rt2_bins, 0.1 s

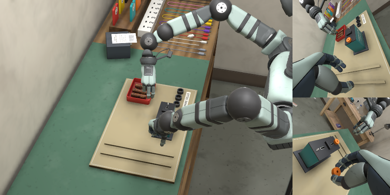R 554 -52 984, 1 0 -100, -21 98 0, 16, tips 13 25 104, 20 55 105, 5 53 104, -8 35 49. L 466 191 998, 1 0 -100, -56 83 0, 34, tips 13 -16 104, 20 -63 105, 5 -63 105, -8 -34 55. Base. Camera 265 1357 2236, 16 -73 -66, -97 -23 2

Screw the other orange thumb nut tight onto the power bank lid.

0 123 129 130 128 128 158 250 128 128 128 128 128 128 128 128 128 128 128 128 128 128 128 128 128 128 148 128 128 128 128 128 128 128 128 128 128 128 128 128 128 128
